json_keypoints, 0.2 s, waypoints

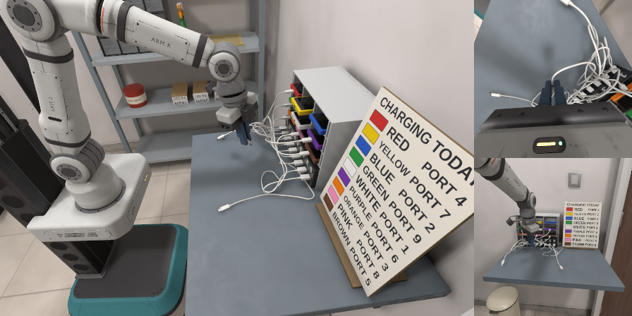R 564 0 89, 18 2 -98, 62 78 13, 6. Camera 559 -555 508, -3 75 -66, 100 0 -5
{"arm": {"points": [542.2, -1.5, 207.4, 556.1, -9.6, 87.7, 572.0, 10.5, 91.0]}}

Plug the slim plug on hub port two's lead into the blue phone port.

{"arm": {"points": [545.4, -52.7, 224.6, 577.7, -30.0, 110.8, 584.6, -12.6, 118.0]}}
